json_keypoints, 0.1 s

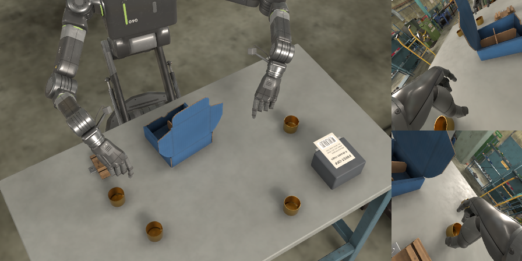R 659 -260 106, 11 2 -99, 79 60 10, 48, tips 15 3 124, 15 90 125, 6 43 74, -10 40 66, -21 39 60. L 577 282 108, 2 -10 -99, -72 69 -8, 49, tips 15 -3 124, 15 -90 125, 7 -43 74, -9 -41 66, -21 -39 60. Base. Camera 1631 -318 1634, -55 19 -81, 34 94 -1
{"right": {"points": [646.0, -262.2, 225.3, 632.4, -280.9, 102.7, 686.5, -239.9, 109.5], "thumb": [15.2, 3.4, 124.3], "index": [15.4, 90.2, 125.0], "middle": [6.3, 43.2, 74.4], "ring": [-9.9, 40.3, 65.9], "little": [-21.3, 39.0, 59.9]}, "left": {"points": [574.4, 294.0, 227.0, 552.0, 305.5, 104.7, 601.7, 258.5, 110.5], "thumb": [15.1, -3.1, 124.4], "index": [15.2, -90.4, 125.1], "middle": [6.5, -43.1, 74.2], "ring": [-9.5, -40.7, 66.1], "little": [-21.0, -39.1, 59.7]}, "base": [0.0, 0.0, 0.000]}

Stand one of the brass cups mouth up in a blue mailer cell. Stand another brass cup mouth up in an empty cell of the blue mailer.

{"right": {"points": [651.1, -257.6, 217.3, 648.3, -293.2, 97.7, 700.4, -248.8, 103.0], "thumb": [15.1, 2.8, 124.6], "index": [15.3, 89.7, 124.9], "middle": [5.9, 43.3, 74.3], "ring": [-9.9, 40.7, 65.9], "little": [-21.0, 39.3, 59.8]}, "left": {"points": [602.9, 341.6, 215.0, 574.2, 349.9, 93.9, 629.2, 309.5, 97.3], "thumb": [15.0, -3.0, 124.4], "index": [15.2, -90.5, 125.1], "middle": [6.6, -43.1, 74.1], "ring": [-9.5, -40.7, 65.7], "little": [-20.8, -39.0, 59.6]}, "base": [0.0, 0.1, 0.000]}
